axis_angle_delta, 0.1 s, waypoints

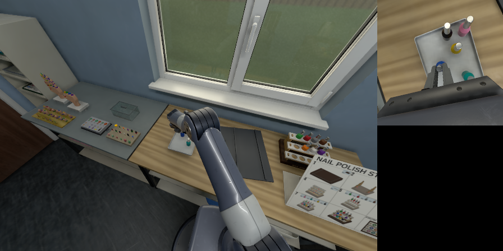R 570 420 72, 35 -2 -94, -3 -100 1, 14. Base. Camera 16 181 810, 63 21 -75, 32 -95 0

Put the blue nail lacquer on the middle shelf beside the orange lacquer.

position: 0.2 -1.7 5.3; rotation: 0.77 0.18 0.61 0.5; gripper: 0.9
base: 0.0 0.0 0.0
